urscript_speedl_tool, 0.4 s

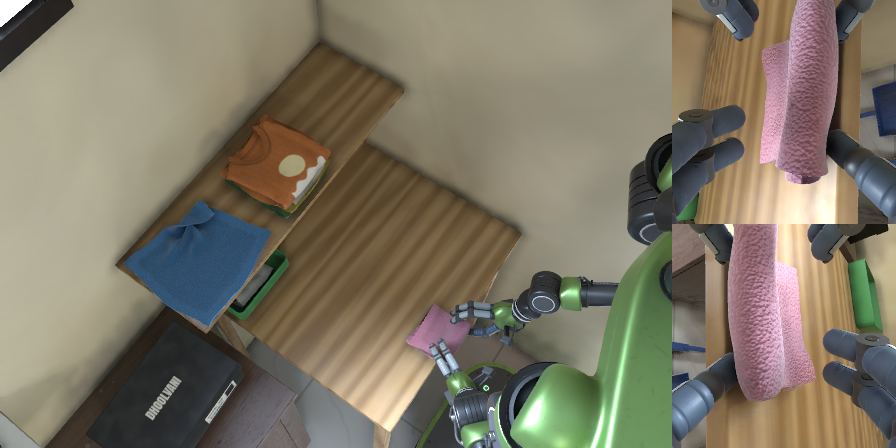R 243 1641 522, -91 42 -1, -41 -87 29, 49, tips 0 -34 146, 12 33 147, -12 32 147. L 193 1641 449, -29 42 86, 41 87 -29, 49, tips 0 34 145, 12 -32 147, -12 -33 147. Base. Camera 2493, -4 90 44, 100 4 0

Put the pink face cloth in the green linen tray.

speedl(in_tool([0.001, -0.014, 0.001, 0.00, 0.00, 0.00]), a=5) # right
rq_move(190) # right
set_thumb([0.000, 0.017, 0.000]) # right
set_index([0.000, -0.013, 0.000]) # right
set_middle([0.000, -0.016, 0.000]) # right
speedl(in_tool([0.001, 0.013, 0.002, 0.00, 0.00, 0.00]), a=5) # left
rq_move(185) # left
set_thumb([0.000, -0.013, 0.000]) # left
set_index([0.000, 0.013, 0.000]) # left
set_middle([0.000, 0.013, 0.000]) # left
set_base([0.000, 0.000, 0.000])
